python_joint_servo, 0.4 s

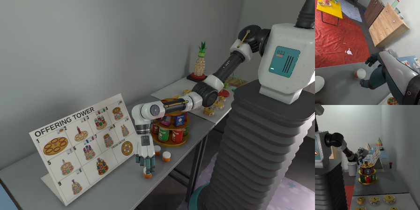R joints 38 7 58 39 -81 -66, 581 -204 73, -1 0 -100, 47 88 0, 53, tips 15 13 125, 24 81 126, 6 80 126, -10 40 66, -21 39 60. Torso joints 446. Base. Camera 969 265 721, -57 -65 -50, -77 63 6
arm.servo_j([0.671, 0.124, 1.006, 0.679, -1.411, -1.160])
arm.gripper.move(0.053)
arm.move_thumb(0.015, 0.013, 0.125)
arm.move_index(0.024, 0.081, 0.126)
arm.move_middle(0.006, 0.080, 0.126)
arm.move_ring(-0.010, 0.040, 0.066)
arm.move_little(-0.021, 0.039, 0.060)
torso.move(0.446)
base.move(0.000, 0.000, 0.000)

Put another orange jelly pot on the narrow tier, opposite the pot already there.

arm.servo_j([0.685, 0.125, 0.886, 0.698, -1.321, -1.237])
arm.move_ring(-0.010, 0.040, 0.065)
